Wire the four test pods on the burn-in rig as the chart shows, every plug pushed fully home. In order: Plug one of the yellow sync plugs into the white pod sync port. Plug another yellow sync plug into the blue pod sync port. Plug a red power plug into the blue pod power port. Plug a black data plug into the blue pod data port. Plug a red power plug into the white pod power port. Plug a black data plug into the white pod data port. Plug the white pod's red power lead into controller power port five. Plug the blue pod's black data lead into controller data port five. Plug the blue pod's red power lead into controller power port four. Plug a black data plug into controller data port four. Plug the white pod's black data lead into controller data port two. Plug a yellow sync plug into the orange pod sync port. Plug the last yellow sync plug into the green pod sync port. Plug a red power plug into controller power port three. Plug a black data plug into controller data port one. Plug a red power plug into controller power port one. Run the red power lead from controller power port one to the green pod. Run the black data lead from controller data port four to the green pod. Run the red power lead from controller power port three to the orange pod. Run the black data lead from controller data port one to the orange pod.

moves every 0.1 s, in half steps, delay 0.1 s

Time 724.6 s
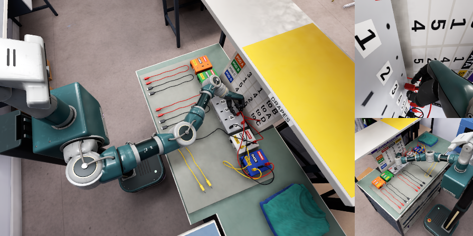C567 R568710341528561426594500535008t515530624i515564625m507543574r490541566l479539559e493661296

R494494506i500501500
R492488511t501497500i500503500
R485478519501498502500e503480510
R478470521505494504500t500497500i500503500e515474494
R463460516511488508500e527480458
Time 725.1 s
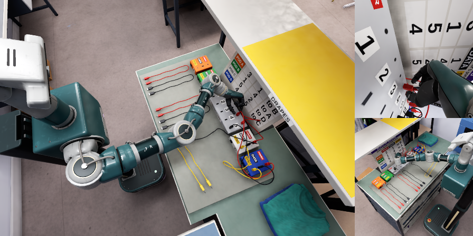C567 R567708343528562426593500536012t515528624i515566625m507543574r490541566l479539559e493659297

R448452505519480510500e536490424
R439446492527472515500
R431446483530468518500
R428454480530466522500
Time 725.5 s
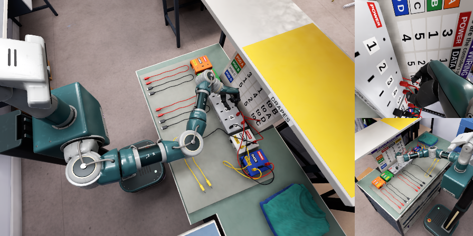C567 R558699346533572439588502548014t515526624i515567625m507543574r490541566l479539559e500656282

R427464483530464525500
R427476483529464528500
R429486482525464530500e495510412
R431494483524464532500e491510416
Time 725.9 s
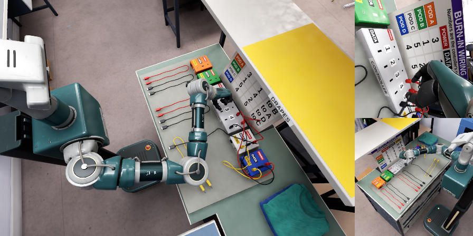C567 R544692343531588464572502569014t515526624i515567625m507543574r490541566l479539559e502658261

R432496485524464532500e486512424
R430500484524464532500e481516428
R431502485523464533500
R432506485517464536500
